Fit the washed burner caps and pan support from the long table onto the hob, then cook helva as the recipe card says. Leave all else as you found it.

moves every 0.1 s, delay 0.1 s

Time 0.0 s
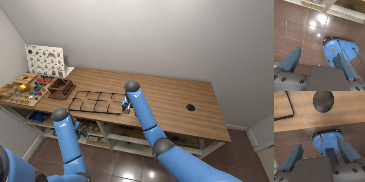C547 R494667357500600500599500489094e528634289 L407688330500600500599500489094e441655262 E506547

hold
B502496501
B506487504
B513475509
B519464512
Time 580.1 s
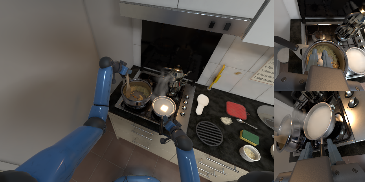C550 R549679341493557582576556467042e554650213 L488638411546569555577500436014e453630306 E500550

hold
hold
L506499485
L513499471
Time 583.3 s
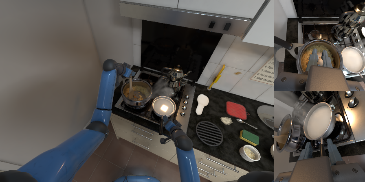C550 R549679341493557582576556467042e554650213 L497637403546569556577500436014e457634301 E500550

L524500489
L522500495
L519500501
L515500505
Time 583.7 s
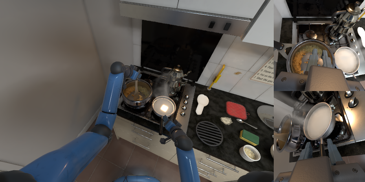C550 R549679341493557582576556467042e554650213 L506638400546569555577500436014e461634299 E500550

L511499509
L507499510
L504499510
L501499510
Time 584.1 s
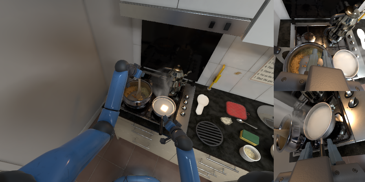C550 R549679341493557582576556467042e554650213 L510638405546569555577500436014e463631302 E500550

L499500510
L498499510
L497499511
L495500512
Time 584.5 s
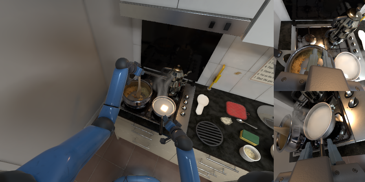C550 R549679341493557582576556467042e554650213 L509638409546569555577500436014e463628306 E500550

L493500512
L490500512
L486499512
L483499511
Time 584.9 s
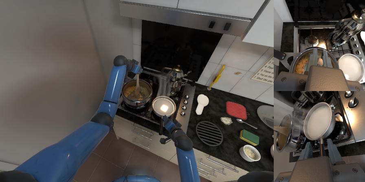C550 R549679341493557582576556467042e554650213 L505638415546569555577500436014e461625309 E500550

L480499507
L479499503
L479500497
L481499491
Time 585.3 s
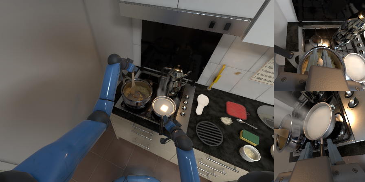C550 R549679341493557582576556467042e554650213 L496638416546569555577500436014e457625310 E500550

L485499484
L491500479
L498500475
L506500472
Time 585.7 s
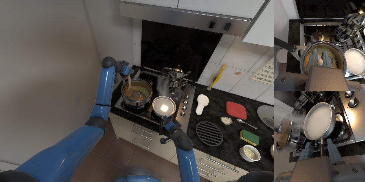C550 R550679341493557582576556467042e554650213 L492638408546569556577500436014e455632304 E500550

L515500471
L522500472
L528499477
L532500482
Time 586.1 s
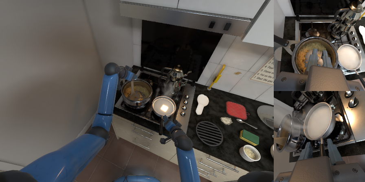C550 R549679341493557582576556467042e554650213 L501637396546569556577500436014e458637296 E500550

L534500489
L534500496
L531499505
L526500512
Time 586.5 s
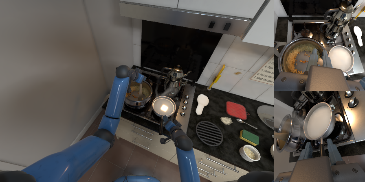C550 R549679341493557582576556467042e554650213 L515638394546569556577500436014e464636296 E500550

L520500519
L513499525
L504499530
L496499532
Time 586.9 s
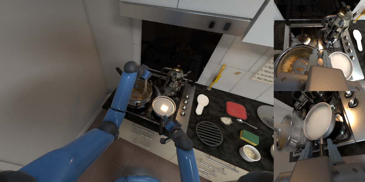C550 R549679341493557582576556467042e554650213 L521638405546569555577500436014e468629303 E500550

L487499532
L479499531
L472499528
L468499524
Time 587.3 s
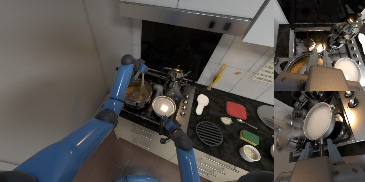C550 R549679341493557582576556467042e554650213 L513638418546569555577500436014e465620312 E500550

L465500517
L464499510
L466499502
L469500494
